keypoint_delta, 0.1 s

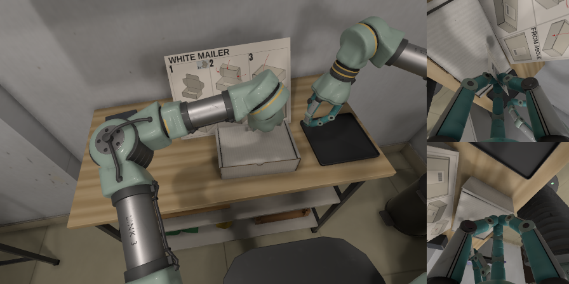R 238 527 448, -27 95 -12, 12 -9 -99, 0, tips 0 -7 147, 7 4 147, -6 4 147. L 104 506 440, 16 86 49, -13 -47 87, 0, tips 0 9 146, 5 -2 145, -6 -3 146. Base. Camera 695, -7 80 59, 100 8 0

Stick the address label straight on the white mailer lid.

R500500500500500500500500500t500504498i495497497m505497497 L500505500499497503501502495t500487493i485508490m516509489 B500500500
